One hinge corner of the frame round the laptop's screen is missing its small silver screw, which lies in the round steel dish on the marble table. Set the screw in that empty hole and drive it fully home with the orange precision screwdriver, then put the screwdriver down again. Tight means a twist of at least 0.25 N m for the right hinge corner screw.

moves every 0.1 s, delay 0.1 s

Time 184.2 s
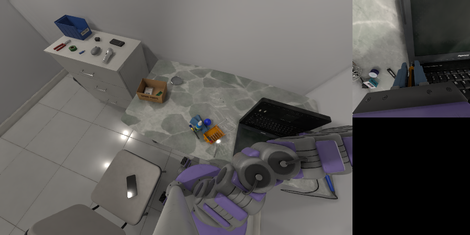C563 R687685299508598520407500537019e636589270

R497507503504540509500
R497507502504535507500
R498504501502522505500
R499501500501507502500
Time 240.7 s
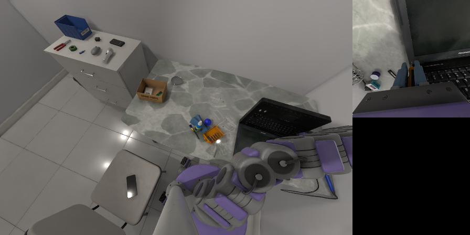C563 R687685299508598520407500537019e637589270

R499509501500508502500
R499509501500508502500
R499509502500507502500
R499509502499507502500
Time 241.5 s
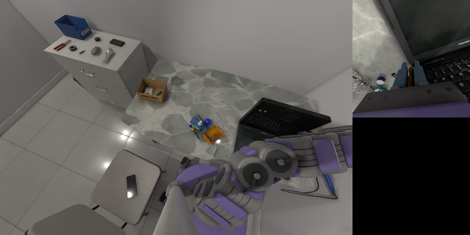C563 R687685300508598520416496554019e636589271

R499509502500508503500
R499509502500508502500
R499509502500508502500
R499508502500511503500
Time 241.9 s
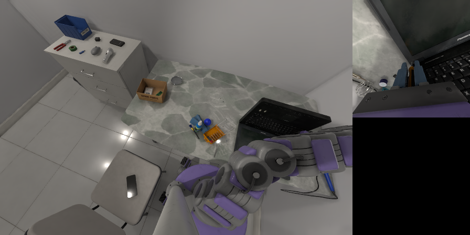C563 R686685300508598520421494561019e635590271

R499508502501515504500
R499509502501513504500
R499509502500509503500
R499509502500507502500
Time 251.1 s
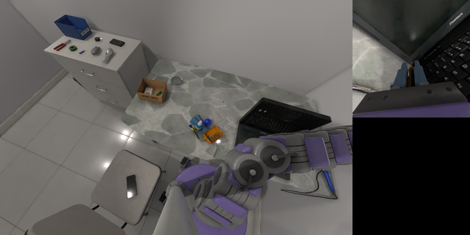C563 R686685300508597521445487582019e634591272

R500508501500504502500
hold
hold
hold
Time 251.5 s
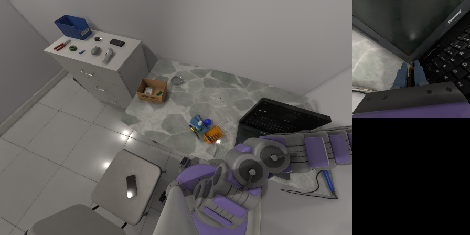C563 R686685300508597521447486584019e633592272

hold
hold
hold
hold
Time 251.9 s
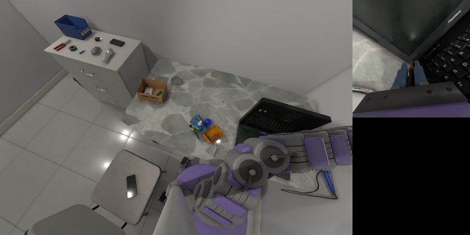C563 R686685300508597521448486584019e633592272

hold
hold
hold
hold
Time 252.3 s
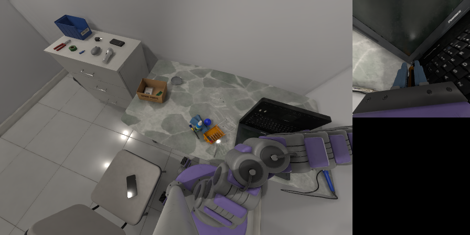C563 R686685300508597521448486584019e633592272

hold
hold
hold
hold
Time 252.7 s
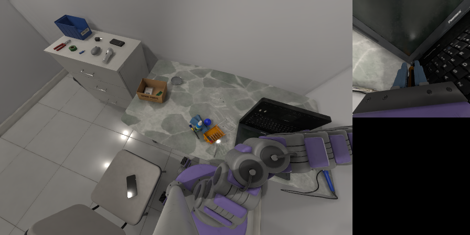C563 R686685300508597521447486584019e633592272

hold
hold
hold
hold
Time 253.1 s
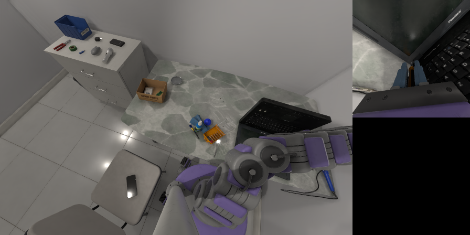C563 R686685300508597521447486584019e633592272

hold
hold
hold
hold
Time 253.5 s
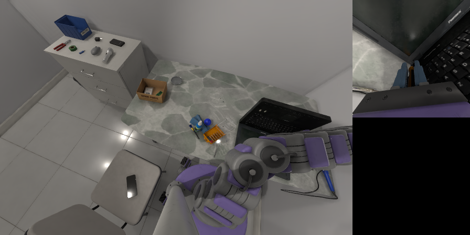C563 R686685300508597521447486584019e633592272

hold
hold
hold
hold
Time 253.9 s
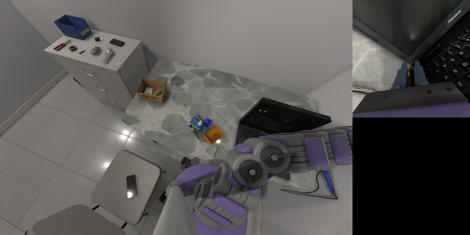C563 R686685300508597521448486584019e633592272

hold
hold
hold
hold
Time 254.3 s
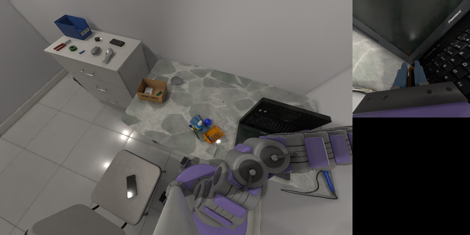C563 R686685300508597521447486584019e633592272

hold
hold
R500504500
R499499499
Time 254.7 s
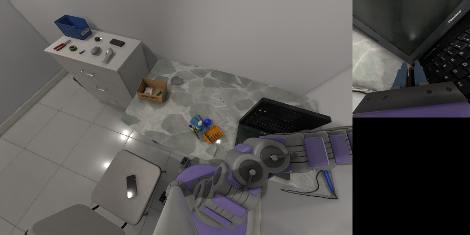C563 R686685300508597521447486584019e633592272

R499493497
R498487495e501486491
R497482494
R497480494
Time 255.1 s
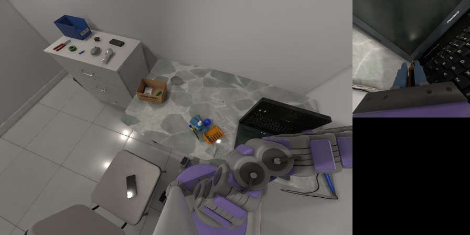C564 R685682298508598521449486585019e632589270

R497485496
R498490497
hold
hold
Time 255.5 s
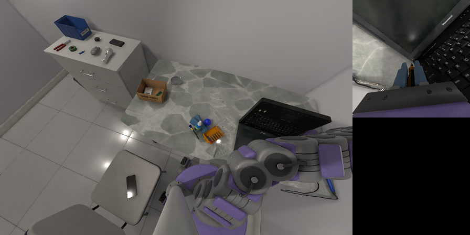C564 R684677297507598521449486585019e632584266

hold
R495488494501502501500
R492479487503504503500
R489481485508510508500e505487472
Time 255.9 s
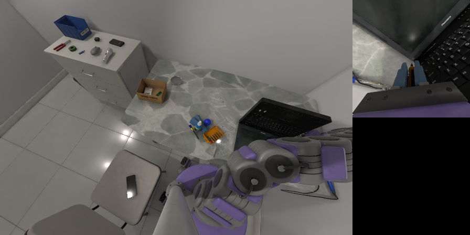C564 R683674295507597522450485585019e631582265

R486491486511517515500e509497471
R485494488513520519500e510504472
R486494490513520519500e511508475
R488495491513519520500e512509474
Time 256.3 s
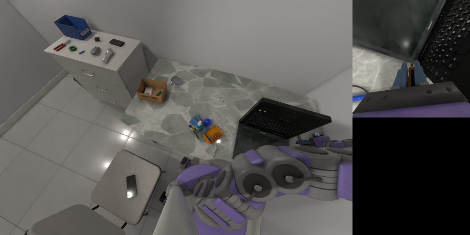C564 R678670290495593537478463590019e633579252

R488497492513519520500e513511473
R490500491513519520500e512515472
R490504491513519520500e510521473
R492507489513519520500e509527474
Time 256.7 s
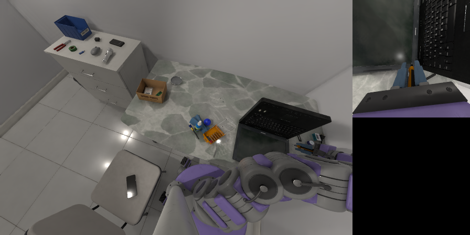C563 R674670287483581556517446582019e638583241

R494508488513519520500e510527472
R495509487513519520500e509529472
R497511486513519520500e510530470
R499511485513518520500e508532471
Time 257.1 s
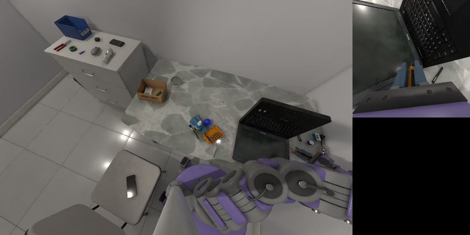C563 R672674282480562576555443561019e641593228

R500509482514518519500e504533471
R501507481514518519500e501530468
R503501478514518519500
R504500476515518518500e496527467
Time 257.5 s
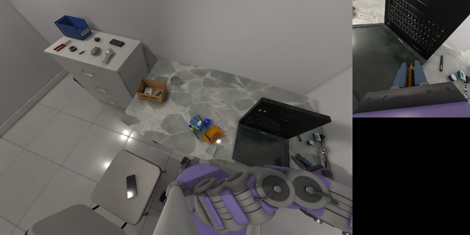C563 R673678274488540591583454531019e643606215

R505499475515518518500e495525466
R506498470516518518500e492526466
R507500468516518517500e491527467
R507505467516518517500e490529468
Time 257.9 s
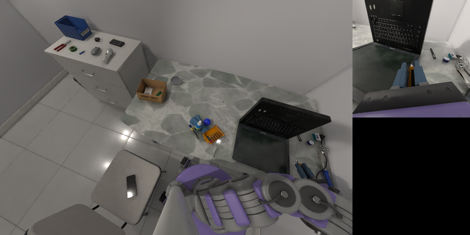C563 R676678263507518598597476498019e640617201

R506509468516517515500
R504517477512513511500
R502523488507508506500
R501520498503503502500
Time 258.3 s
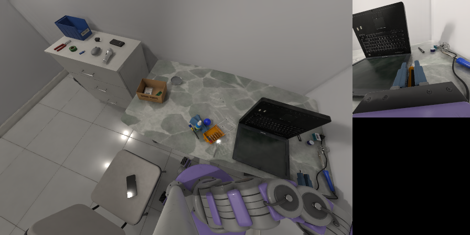C563 R679685251527501596596498473019e636630191

R499514502
R498506502
hold
hold
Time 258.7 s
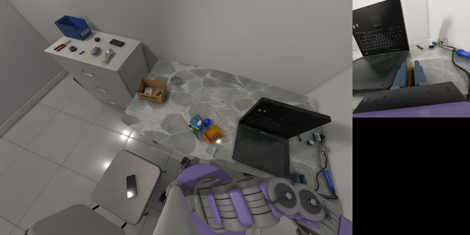C563 R679690251528500596596499472019e636638192

R499498500
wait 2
R499499500
R499500500e503502498
R499501500e504502495
R499502499e505503496
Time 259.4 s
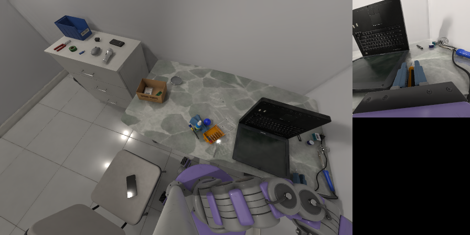C563 R679691251528500596596499472019e637638192

R499502499e502504496
R499498500e501501501
hold
hold
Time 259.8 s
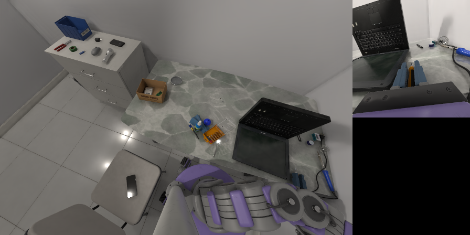C563 R680691252528501596596499472019e638638191

hold
hold
hold
R499498499500500500512
hold
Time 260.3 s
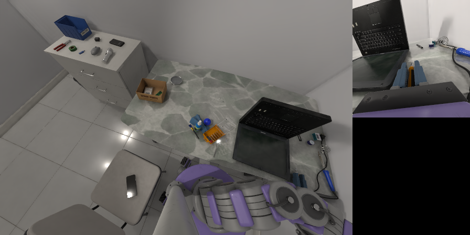C563 R679691252528500596596499472019e637637191

hold
hold
R498498499
R497494494
R496489488500500500529
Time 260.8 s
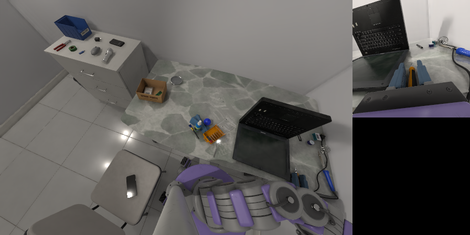C563 R679691251528500596596500472031e637637191

R495480484
R494471484
R494467485
R495466486
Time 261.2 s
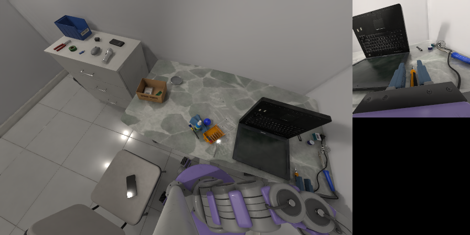C563 R678683246528501596596500472031e634630185

R495471489
R496477491
R497483492
R498488495
